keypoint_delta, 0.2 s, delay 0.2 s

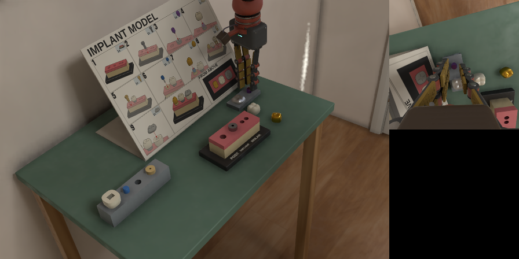R 86 700 1040, 0 100 0, 62 0 -78, 22. Camera 747, -6 64 77, 100 9 0

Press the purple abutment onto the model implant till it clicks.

R500512499
